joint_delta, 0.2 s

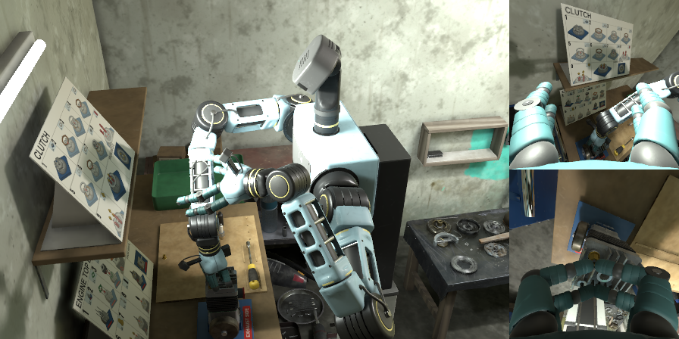R joints 101 -7 -124 86 111 -58 157, 366 72 206, -9 -2 -100, 26 -97 0, 0, tips 19 -8 109, 19 9 109, -19 5 108, -19 -5 107. L joints 11 70 41 143 -80 68 -58, 384 204 640, 74 -59 -32, -54 -81 23, 112, tips 19 66 131, 19 -66 131, -19 -66 131, -19 66 131. Torso joints 865. Base. Camera 400 1167 1305, -11 -83 -55, -99 16 -3

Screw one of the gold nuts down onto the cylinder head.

R504496493495519514586499t500508494i500488491m500490491r500510492 L501503498498501498500500 T499 B500500500
